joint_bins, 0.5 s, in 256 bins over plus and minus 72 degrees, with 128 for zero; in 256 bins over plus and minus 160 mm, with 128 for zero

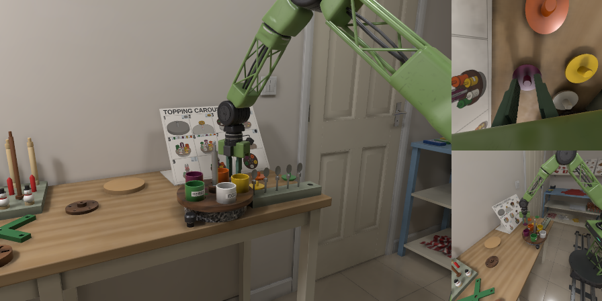R joints 3 43 102 0 35 -100, 864 -49 19, -1 0 -100, -99 -12 1, 28. Torso joints 611. Base. Camera 168 758 376, 66 -72 -23, -74 -67 0

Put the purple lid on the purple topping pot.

128 129 128 128 127 128 0 128 128 128 128
